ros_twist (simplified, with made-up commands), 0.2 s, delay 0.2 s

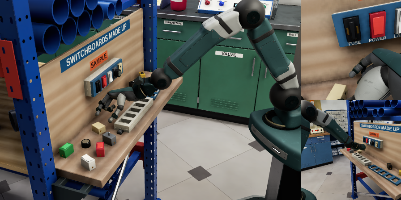R 689 -163 909, 69 35 -63, 45 -90 0, 34, tips 15 13 124, 15 81 126, 7 44 74. Base. Camera 910 936 1551, -30 -83 -47, -94 34 -1

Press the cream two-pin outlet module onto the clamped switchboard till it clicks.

twist: {linear: {x: 0.045, y: 0.024, z: -0.079}, angular: {x: -0.04, y: 0.05, z: 0.08}}
gripper: {position: 0.030}
thumb: {thumb_x: 0.000, thumb_y: -0.009, thumb_z: 0.000}
index: {index_x: 0.000, index_y: 0.008, index_z: 0.000}
middle: {middle_x: -0.005, middle_y: 0.000, middle_z: 0.005}
cmd_vel: {linear: {x: 0.000, y: 0.000}, angular: {z: 0.00}}
